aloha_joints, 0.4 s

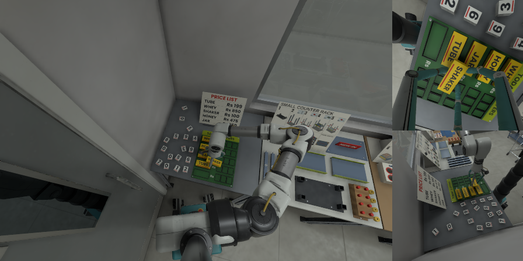R joints 82 50 -109 115 -107 70 -84, 374 -159 63, 0 0 -100, 89 -45 0, 51, tips 0 -35 199, 26 17 199, -25 16 199. Torso joints 449. Base. Camera 43 -17 1154, 45 -5 -89, -12 -99 0
[1.427, 0.869, -1.903, 2.013, -1.871, 1.218, -1.462, 0.29, 0.000, -0.035, 0.199, 0.026, 0.017, 0.199, -0.025, 0.016, 0.199, 0.449, 0.000, 0.000, 0.000]

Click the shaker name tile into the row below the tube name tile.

[1.385, 0.647, -1.898, 2.082, -1.936, 1.275, -1.242, 0.16, 0.000, -0.025, 0.198, 0.019, 0.011, 0.197, -0.018, 0.011, 0.197, 0.449, 0.000, 0.000, 0.000]
